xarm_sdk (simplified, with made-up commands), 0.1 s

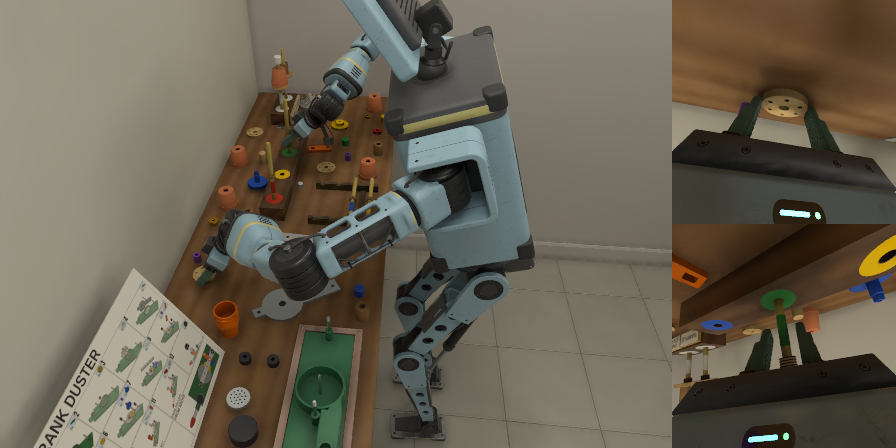R 493 -340 919, 68 -18 -71, 26 97 0, 33. L 620 196 838, 57 0 -82, 0 100 0, 61. Base. Camera 134 1165 1877, 10 -75 -65, -99 -12 -2
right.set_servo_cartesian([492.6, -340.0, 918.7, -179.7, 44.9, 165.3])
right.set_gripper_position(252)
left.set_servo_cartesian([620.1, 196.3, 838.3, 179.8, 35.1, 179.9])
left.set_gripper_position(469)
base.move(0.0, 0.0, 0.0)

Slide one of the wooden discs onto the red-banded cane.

right.set_servo_cartesian([492.8, -340.0, 919.0, -179.8, 44.8, 165.2])
right.set_gripper_position(278)
left.set_servo_cartesian([620.3, 196.9, 838.6, 180.0, 35.0, 180.1])
left.set_gripper_position(425)
base.move(-0.2, 0.0, 0.0)
